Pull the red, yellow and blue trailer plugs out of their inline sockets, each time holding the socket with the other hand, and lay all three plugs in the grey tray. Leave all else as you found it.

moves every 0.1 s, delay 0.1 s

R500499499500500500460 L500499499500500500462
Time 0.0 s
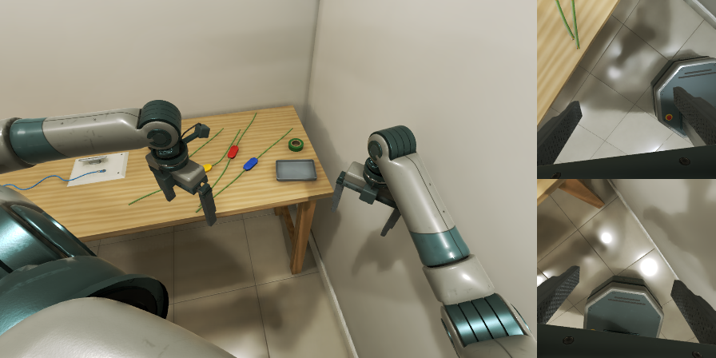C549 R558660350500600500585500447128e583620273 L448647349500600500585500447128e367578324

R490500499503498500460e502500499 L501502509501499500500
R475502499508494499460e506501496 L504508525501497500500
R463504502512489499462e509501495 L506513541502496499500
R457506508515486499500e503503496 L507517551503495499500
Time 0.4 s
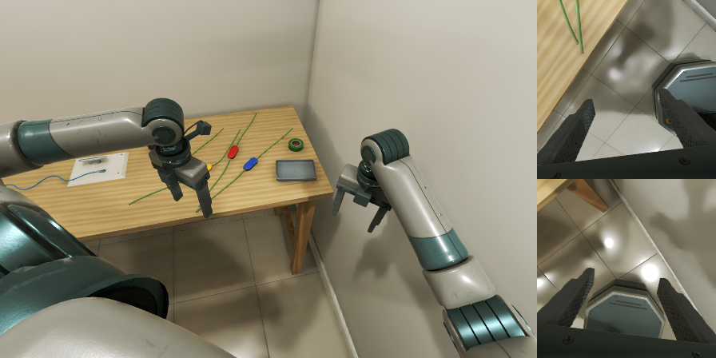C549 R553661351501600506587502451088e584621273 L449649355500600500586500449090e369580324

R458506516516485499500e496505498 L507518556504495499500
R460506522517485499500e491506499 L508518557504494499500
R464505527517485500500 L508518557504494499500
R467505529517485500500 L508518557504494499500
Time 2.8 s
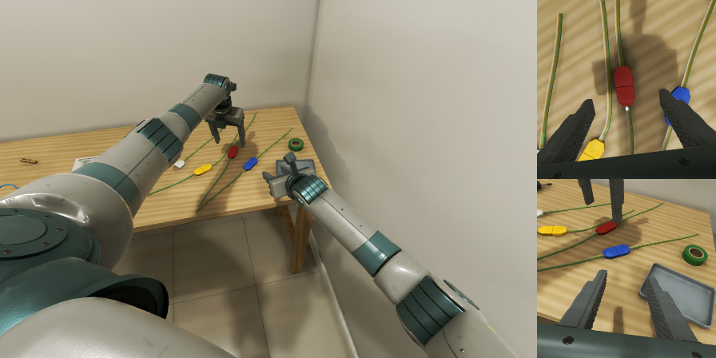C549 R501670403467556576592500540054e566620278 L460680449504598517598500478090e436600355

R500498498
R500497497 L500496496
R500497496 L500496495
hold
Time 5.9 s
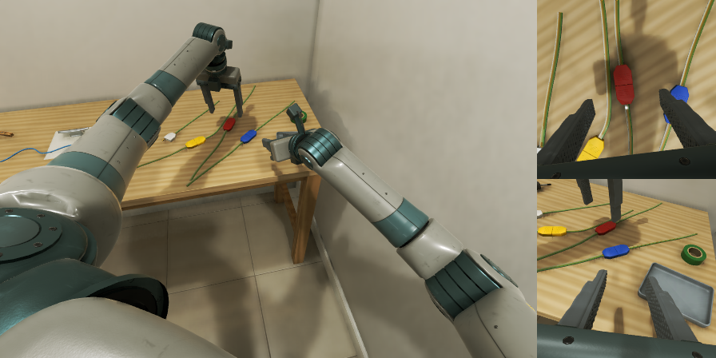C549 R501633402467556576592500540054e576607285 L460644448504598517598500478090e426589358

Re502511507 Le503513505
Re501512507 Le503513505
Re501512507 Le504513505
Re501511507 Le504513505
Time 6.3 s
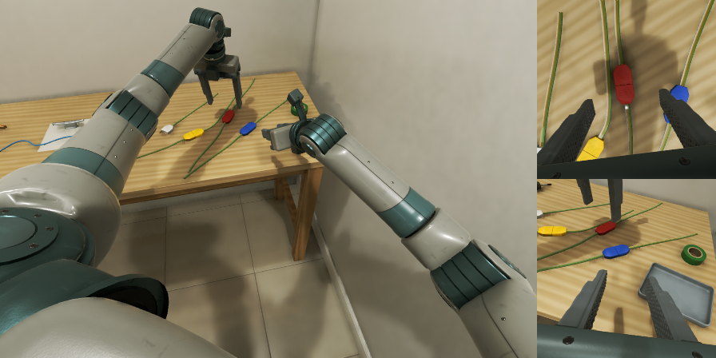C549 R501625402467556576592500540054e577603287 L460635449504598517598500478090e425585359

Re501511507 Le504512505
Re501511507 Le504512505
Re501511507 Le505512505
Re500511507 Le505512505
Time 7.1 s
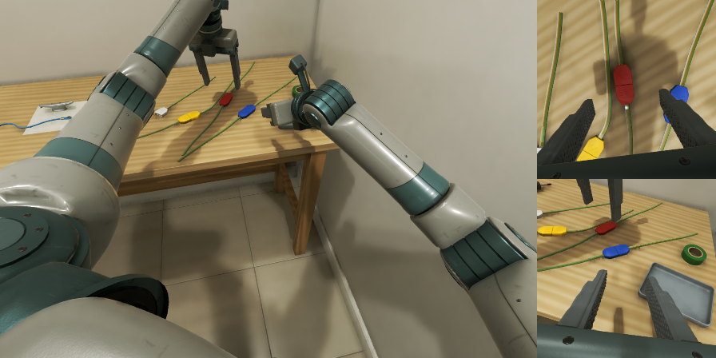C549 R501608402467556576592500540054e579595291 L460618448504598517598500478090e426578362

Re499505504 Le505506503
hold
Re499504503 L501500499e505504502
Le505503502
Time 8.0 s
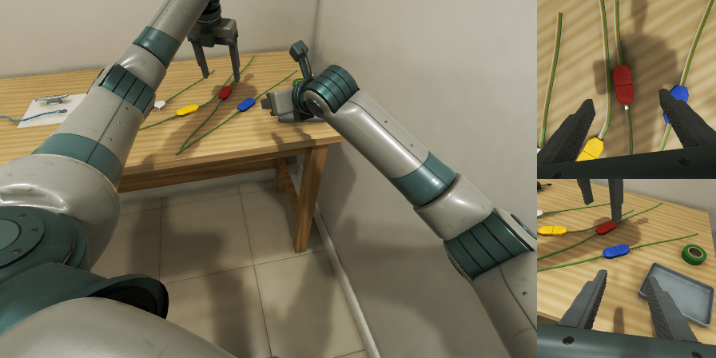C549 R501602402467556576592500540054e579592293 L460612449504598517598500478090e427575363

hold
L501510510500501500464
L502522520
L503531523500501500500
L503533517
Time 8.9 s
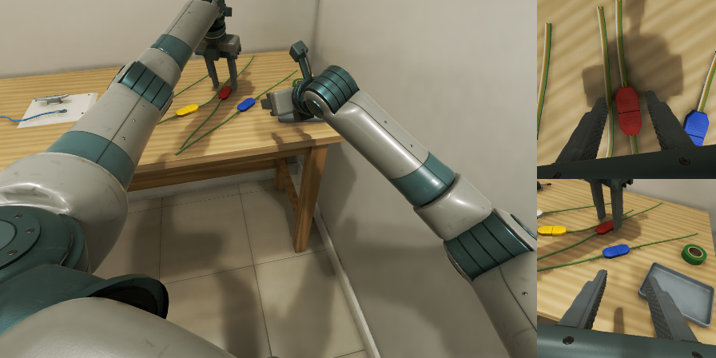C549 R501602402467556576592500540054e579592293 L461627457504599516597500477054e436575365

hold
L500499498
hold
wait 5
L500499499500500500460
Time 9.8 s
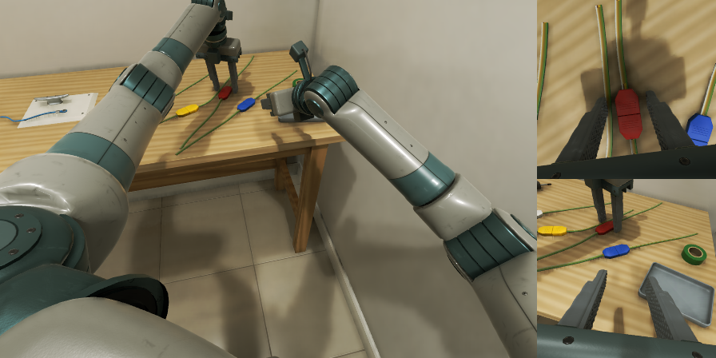C549 R501602403467556576592500540054e579592293 L461628458504598517597500477054e436576365

L500499499500500500460
L500499498500500500460
L501499498500500500490
L501490498500500500490
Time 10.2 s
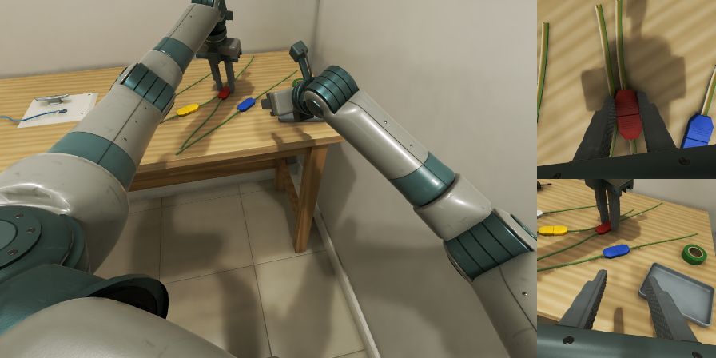C549 R501602403467556576592500540054e579592293 L461628458504599517597500477031e436575365

L502474497500500500490
L510460493501499500500
L523456486500498500500
L538465478500496500500
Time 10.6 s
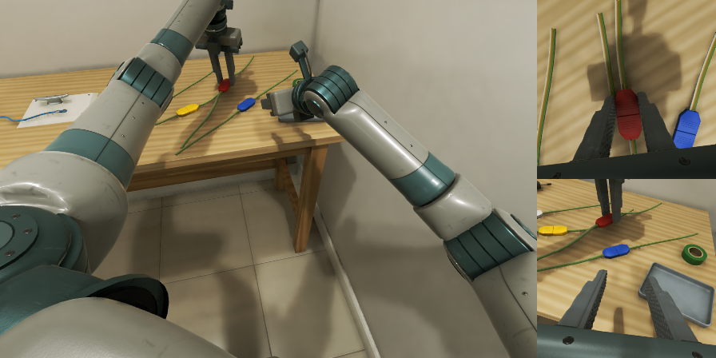C549 R501602402467556576592500540054e579592293 L465617456504598517598500478031e436572366

L550479473500495500500
L555492470500494500500
L557498469499494500500
R504499502500503500500 L557499469499494499500
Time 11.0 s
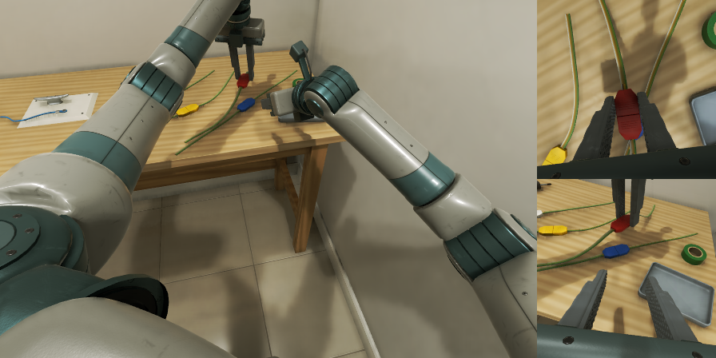C549 R501602402467556576592500540054e579592293 L483612447502598518599501485031e442577365

R512501507500509500500 L558499469499494499500e530509499
R520503512500515500500 L557499469499494500500
R526504516500519500500 L557499469500494500500
R528504518500521500500 L553498472500495500500
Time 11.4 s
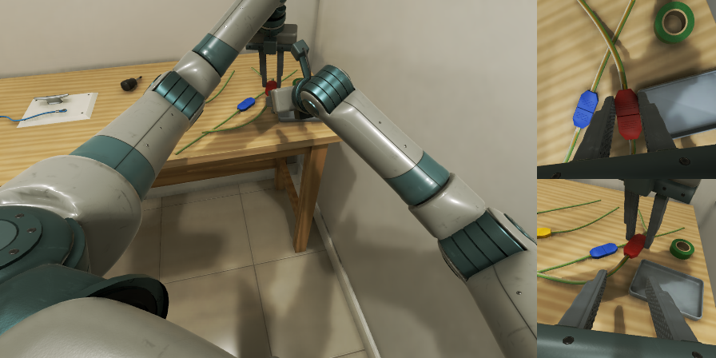C549 R506603406476556579596500528054e577592293 L502612437501598517600500492031e450579365

R529505518500522500500 L546498475500495500500
R525509521501520499500 L532498482e521498498
R520514527501515499500 L517498490e510496500
R512517529501509499500
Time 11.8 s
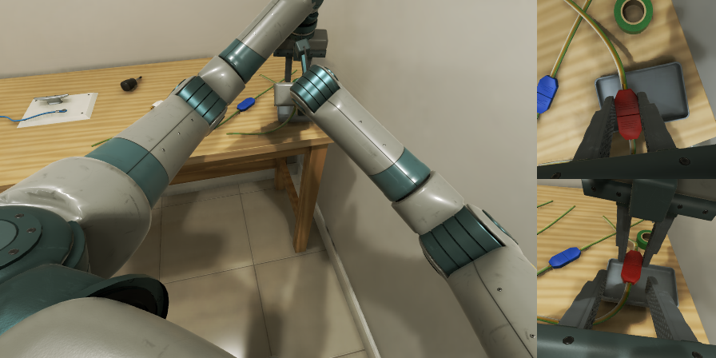C549 R515606414497556583600500503054e570592295 L517612430500598518600501497031e461581364

R506516525 L501499498
R503511517
hold
hold
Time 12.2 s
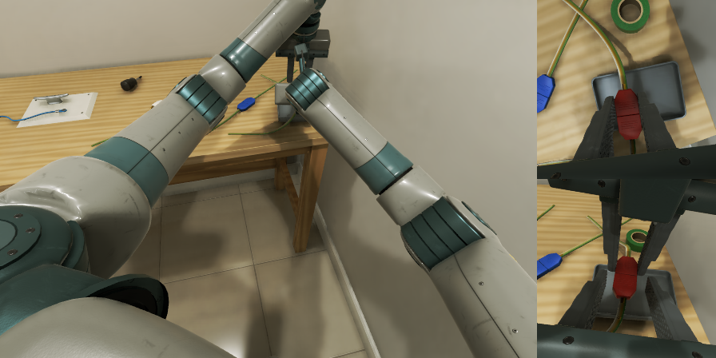C549 R518612423502556583600500498054e563590297 L518612429500598517600500497031e461580364

hold
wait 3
R499499499
hold
hold
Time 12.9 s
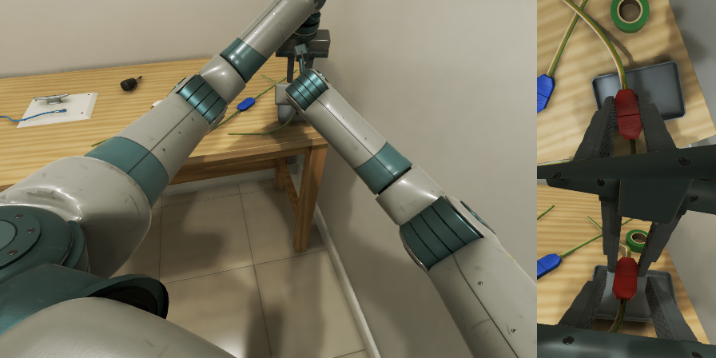C549 R518612423502556583600500498054e562590297 L518612429500598517600500497031e461580364

R500498499
hold
hold
R500498498500500501460
R500499498500500500460
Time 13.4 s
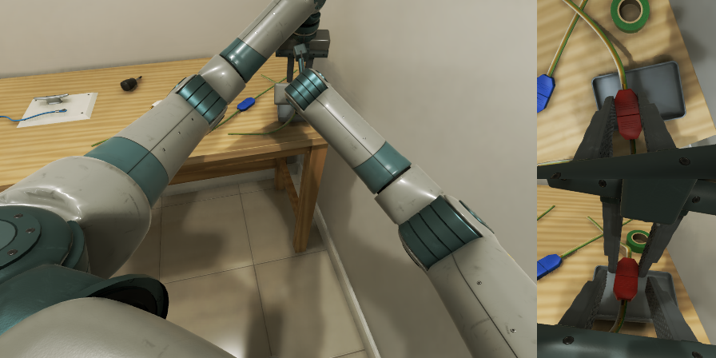C549 R517612423502556583600500498036e562590297 L518612429500598517600500497031e461580364

R500499498500500500463
hold
R500499495
R500499488
R500499481
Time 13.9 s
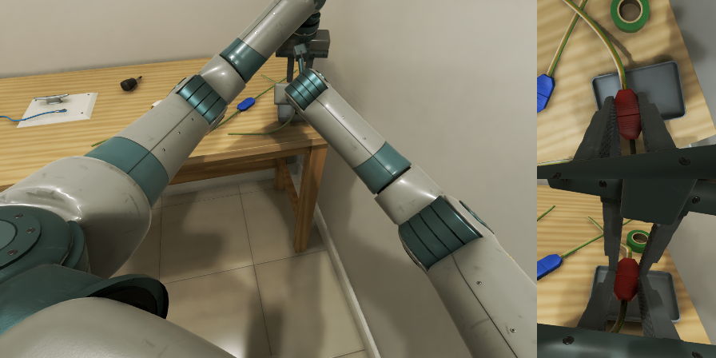C549 R517612423502556583600500498031e563591297 L518612429500599517600500497031e461580364

R499499476
R498499472e514510493
R499499471
R500498480
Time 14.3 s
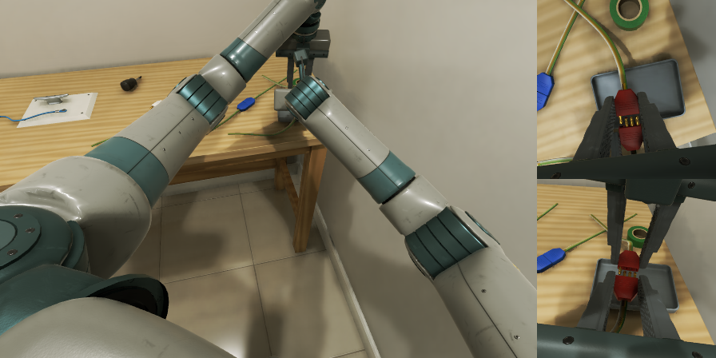C549 R517612416502555583600500498031e568595294 L517612429500599517600500497031e461580364

hold
hold
R500499498
hold
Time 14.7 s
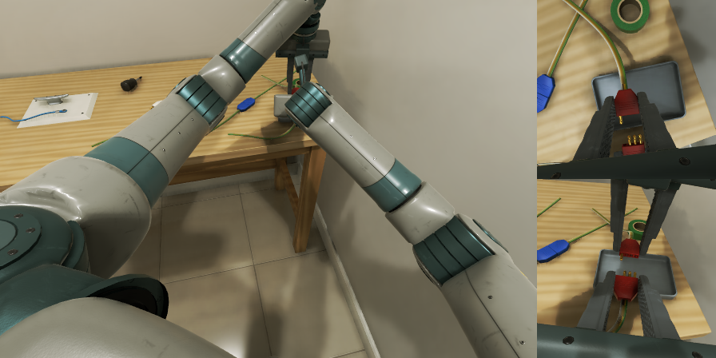C549 R517612412502556583600500498031e569596293 L517612430500598517600500497031e461581364

hold
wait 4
R508499504498500500500 L484499507500501500500
R515500509495499500500 L467500516500503500500
R521501516492498500500 L450501524500505499500
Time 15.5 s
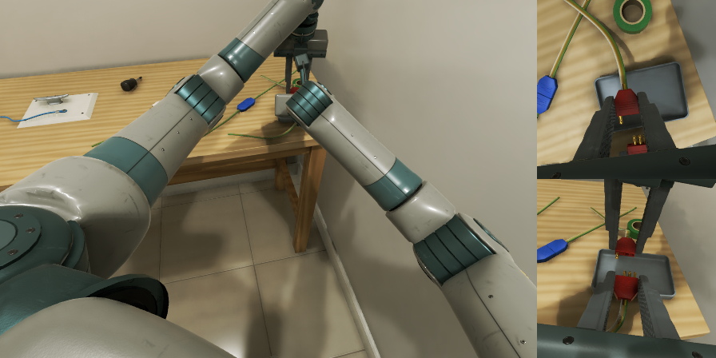C549 R518612413502557582600500498031e569596294 L514612431500598517600500497031e460580364

R524503520491497500500 L444502527500506499500
R527505521490497500500 L441502528501506500500
R527508519491497501500 L441502528501506501500
R522514514493498500500 L441501528501506501500
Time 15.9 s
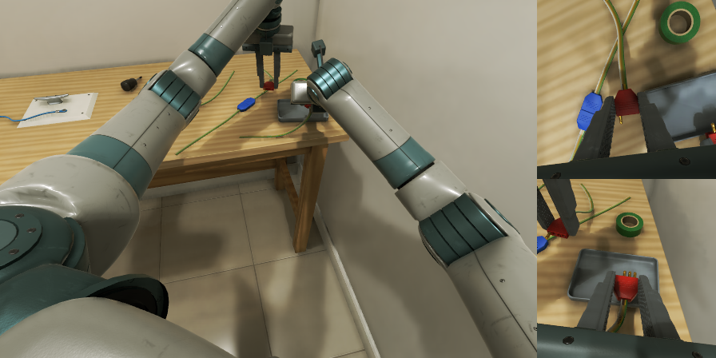C549 R529615422499568574600500502031e569586298 L492614442502598517599500488031e445578365

R515520509495499500500 L441501528500506500500
R507521504 L441503528501506500500
R503520500 L444507527501506500500
R501516499 L454518522501505501500
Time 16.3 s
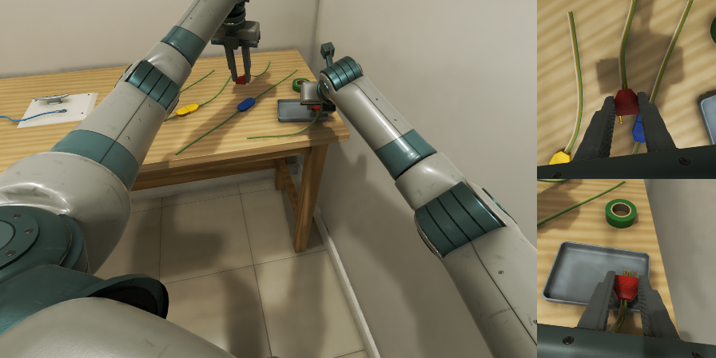C549 R532622424498571570600500503031e567584299 L473615452504599517598499481031e439574365

R501512498 L467527516501504501500
R501507498 L482531508
L493527502
L499515499
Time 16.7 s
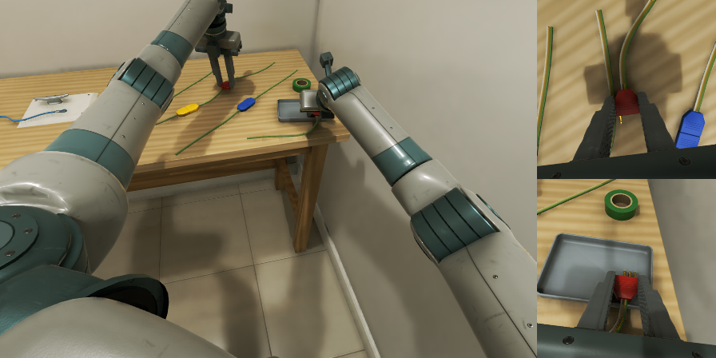C549 R532626424498571571600500503031e566587298 L461626458504598517597500477031e436574365

L501506498
L501500498
hold
R500499498
hold
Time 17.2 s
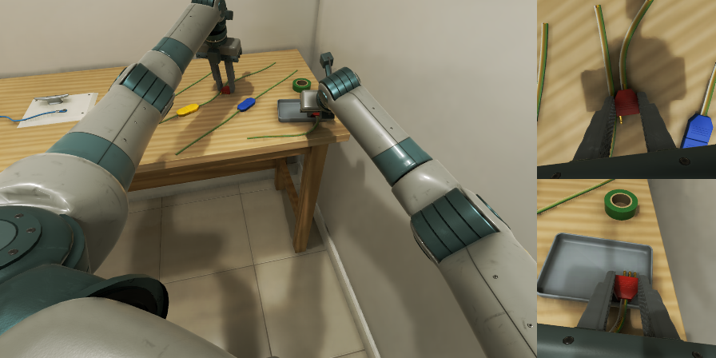C549 R532626424498571571600500503031e566587298 L462628458504598517597500477031e436575365

hold
L501498498
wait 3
R500499499500500500510 L500498498500500500513
R501499499500500500508
hold
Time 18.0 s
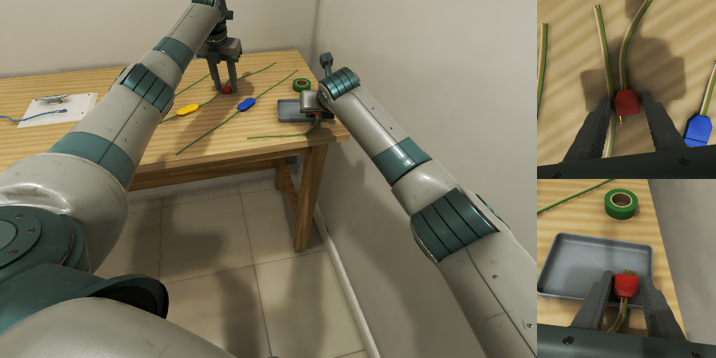C549 R533626424498571570600500503039e566587298 L462628458504598517597500477044e436575365

R500498498
R500491497 L500488497
R500479495e506491501 L499472496500501500500
R497465490502500500500 L493461490499505500500
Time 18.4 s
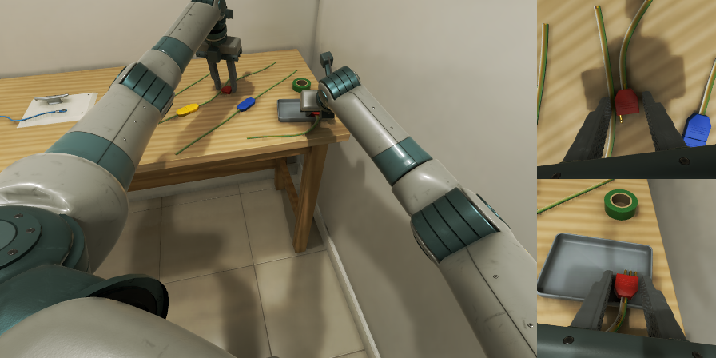C549 R533625424498571570600500503039e566587298 L462626457504598517597500477044e436575365

R493457484505502500500 L484463480498512501500e478488499
R487456478508503500515 L476474472497518502510
R482460474510505500500 L471488468496521503500
R480467474511505500500 L471497467495522503500
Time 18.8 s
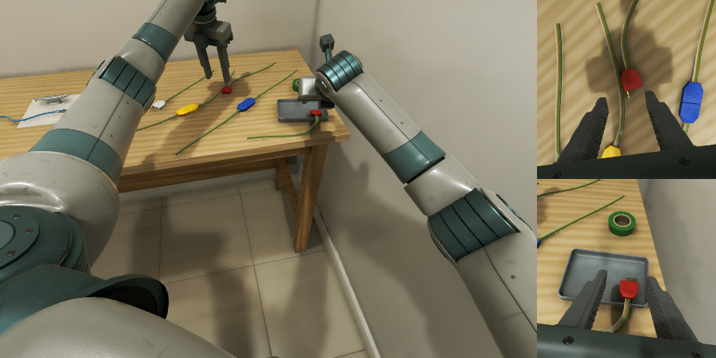C549 R529610419500566575600500500054e572586297 L456615451505599514592501462054e427572364

R482475477511505500500 L471500467495523502500
R487483483508503500500 L471501467495523502500
R493490490 L470500466495522502500
L472500469496521503500e466495487
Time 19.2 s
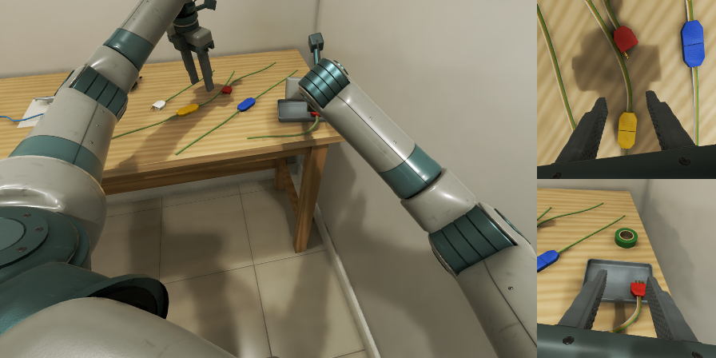C549 R524602411504556582600500495054e574591295 L444615438504600507576501435054e411575358

R500498498501500500500 L476500473496518502500e470492488
L483500480497513501500e479493492
L491500488
hold
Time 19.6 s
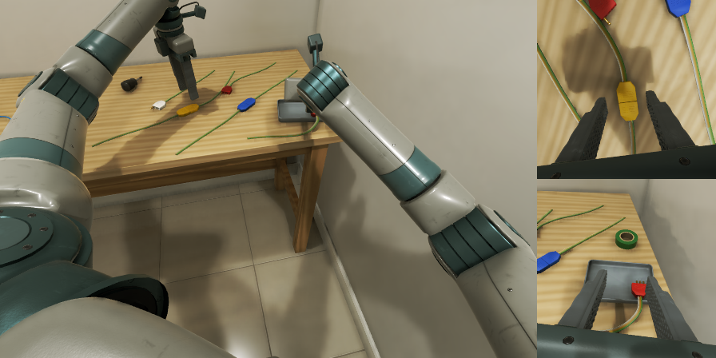C549 R523602411504556583600500495054e574592295 L437615431503600503564500423054e402572355

hold
hold
hold
L500510499
L501521500500499500500
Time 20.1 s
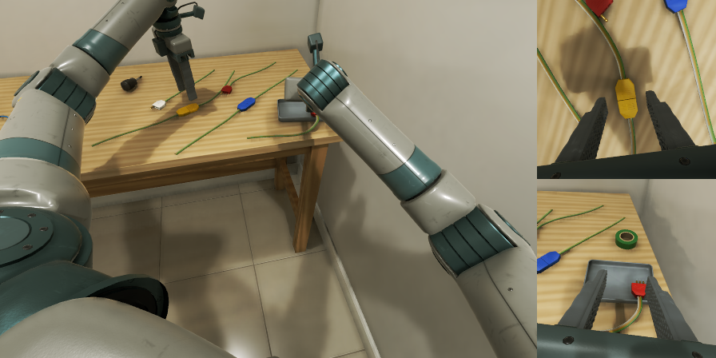C549 R524601411504556583600500495054e574592295 L437615430503600502563500422054e401572354

L501529500
L501527501
L501521500500499501500
L501515500
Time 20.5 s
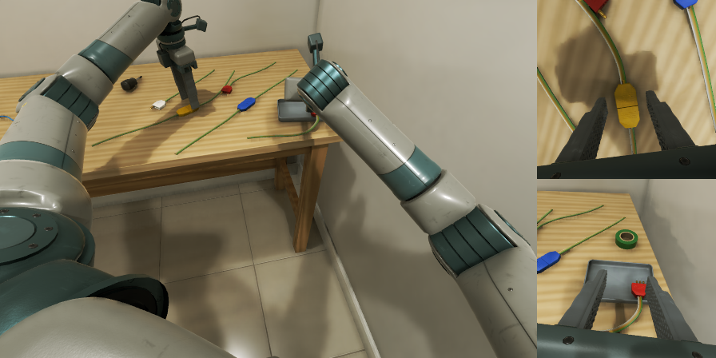C549 R524602411504556583600500495054e574592294 L437625431503600502564499423054e401576353

L501508499
L500503499
hold
hold
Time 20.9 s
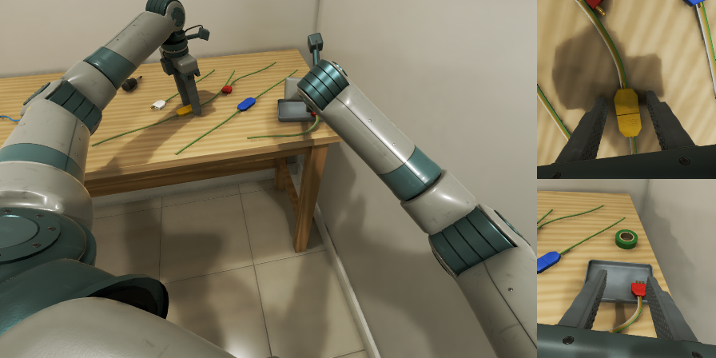C549 R524601411504556583600500495054e574592295 L437629431502600502564500423054e402577353

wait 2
L500499498501500500460
L500499498501500500460
L500498498500500500460
L500498499500500500469
